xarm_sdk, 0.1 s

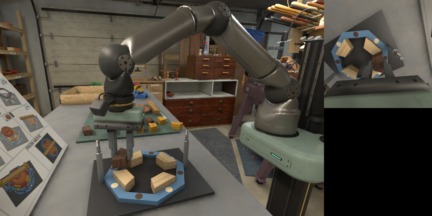R 647 120 66, 0 0 -100, 94 -33 0, 29. Base. Camera 646 517 293, -24 -93 -27, -97 24 1
arm.set_servo_cartesian([647.4, 119.8, 65.6, -180.0, -0.1, 70.9])
arm.set_gripper_position(224)
base.move(0.0, 0.0, 0.0)

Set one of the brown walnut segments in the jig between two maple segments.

arm.set_servo_cartesian([646.7, 118.4, 57.5, -180.0, -0.1, 70.9])
arm.set_gripper_position(139)
base.move(0.0, 0.1, 0.0)
